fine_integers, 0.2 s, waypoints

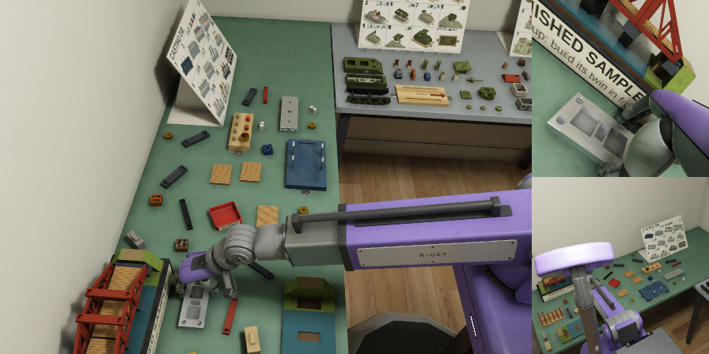R 697 -14 24, 0 0 -100, 100 -1 0, 53, tips 15 13 122, 24 81 123, 6 81 123, -8 30 74, -17 31 66. Base. Camera 520 446 975, 3 -66 -75, -100 -7 2
69737,-1406,2415,-22307,-22120,48,5289,1527,1350,12203,2364,8132,12319,633,8146,12286,-812,3010,7428,-1702,3125,6572,0,0,0

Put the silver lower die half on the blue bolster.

69374,-2834,7708,-22206,-22209,14,3848,1627,3402,11796,2274,6992,12247,622,6988,12087,-799,2842,6803,-1599,3053,5894,11,70,-1
